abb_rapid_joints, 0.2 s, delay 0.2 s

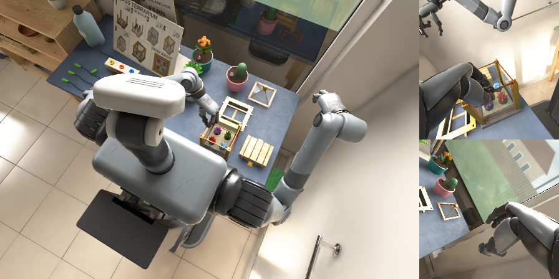R joints 8 25 17 127 43 -86 -26, 543 -341 1174, 33 -8 -94, 80 54 24, 51, tips 17 13 123, 27 80 124, 6 80 124, -13 40 66. L joints 17 46 -39 123 87 -71 -30, 354 32 1004, -34 -15 -93, -4 99 -15, 0, tips 17 -40 123, 24 -54 125, 6 -53 124, -14 -43 56. Torso joints 817. Base. Camera -15 -147 1924, 31 14 -94, 47 -88 3
T_ROB_R: MoveAbsJ [7.8,24.8,16.6,127.4,43.1,-85.8,-26.4], vmax, fine, tool0;
T_ROB_R: g_MoveTo 50.6;
T_ROB_R: Set_thumb [16.8,13.1,123.4];
T_ROB_R: Set_index [26.6,80.1,124.4];
T_ROB_R: Set_middle [5.6,80.2,124.4];
T_ROB_R: Set_ring [-13.1,40.0,66.3];
T_ROB_L: MoveAbsJ [17.4,45.5,-39.1,122.6,86.7,-70.6,-30.2], vmax, fine, tool0;
T_ROB_L: g_MoveTo 0.0;
T_ROB_L: Set_thumb [16.5,-40.0,123.0];
T_ROB_L: Set_index [24.1,-53.5,124.7];
T_ROB_L: Set_middle [5.6,-53.2,124.0];
T_ROB_L: Set_ring [-13.6,-43.1,56.1];
Set_torso [816.9];
Set_base [0.0,0.0,0.0];

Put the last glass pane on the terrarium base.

T_ROB_R: g_MoveTo 50.9;
T_ROB_R: Set_thumb [16.8,12.5,123.4];
T_ROB_R: Set_index [26.3,80.5,124.3];
T_ROB_R: Set_middle [5.6,79.9,124.4];
T_ROB_R: Set_ring [-13.3,40.1,65.7];
T_ROB_L: MoveAbsJ [17.1,45.3,-39.4,122.1,86.3,-70.2,-30.7], vmax, fine, tool0;
T_ROB_L: g_MoveTo 0.5;
T_ROB_L: Set_thumb [17.5,-40.0,123.0];
T_ROB_L: Set_index [24.1,-52.5,124.7];
T_ROB_L: Set_middle [5.6,-52.2,124.0];
T_ROB_L: Set_ring [-13.4,-43.2,56.1];
